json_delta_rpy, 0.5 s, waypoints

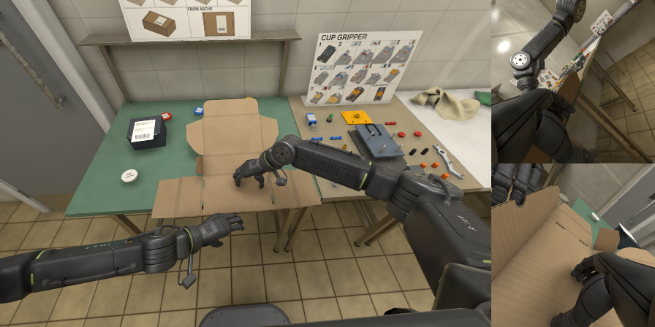R 503 -45 864, 1 0 -100, 21 98 1, 62, tips 13 2 105, 17 76 105, 4 76 105, -10 77 102, -23 77 91. L 335 23 871, 19 -33 -92, -45 81 -38, 61, tips 12 -3 105, 18 -77 105, 3 -76 105, -10 -77 102, -22 -76 91. Base. Camera 127 -4 1437, 63 -5 -77, -7 -100 0

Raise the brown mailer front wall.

{"right": {"position": {"x": -2.4, "y": -2.3, "z": -10.2}, "rotation": {"roll": -0.2, "pitch": 0.6, "yaw": -0.5}, "grip": 0.58, "thumb": {"thumb_x": 6.6, "thumb_y": 5.4, "thumb_z": 0.6}, "index": {"index_x": 0.0, "index_y": 0.1, "index_z": 0.0}, "middle": {"middle_x": 0.7, "middle_y": -7.0, "middle_z": 1.3}, "ring": {"ring_x": 0.0, "ring_y": 0.2, "ring_z": 0.0}, "little": {"little_x": -0.6, "little_y": 1.5, "little_z": -0.9}}, "left": {"position": {"x": 71.5, "y": 3.8, "z": 34.7}, "rotation": {"roll": 15.5, "pitch": 8.8, "yaw": 0.1}, "thumb": {"thumb_x": 0.0, "thumb_y": 0.1, "thumb_z": 0.0}, "index": {"index_x": 0.0, "index_y": -0.2, "index_z": -0.1}, "middle": {"middle_x": 0.0, "middle_y": -0.1, "middle_z": 0.0}, "ring": {"ring_x": -0.6, "ring_y": -1.0, "ring_z": -0.6}, "little": {"little_x": -3.7, "little_y": -5.8, "little_z": -2.0}}, "base": {"forward": 0.1, "left": 0.1, "turn_left": 0.0}}
